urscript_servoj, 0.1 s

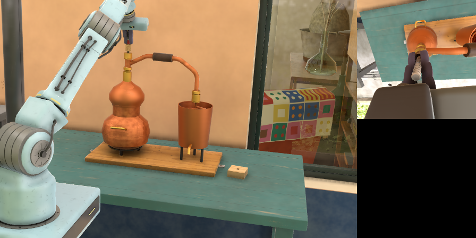R joints -70 47 50 39 -65 93 -23, 109 696 440, -3 43 -90, 100 8 0, 7. Torso joints 496. Camera 640 -1081 669, -18 95 -27, 98 20 5
servoj([-1.2160, 0.8210, 0.8668, 0.6761, -1.1367, 1.6258, -0.4098])
rq_move(230)
set_torso([0.496])

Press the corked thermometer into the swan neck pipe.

servoj([-1.1905, 0.8052, 0.8806, 0.7423, -1.1225, 1.5706, -0.3538])
rq_move(254)
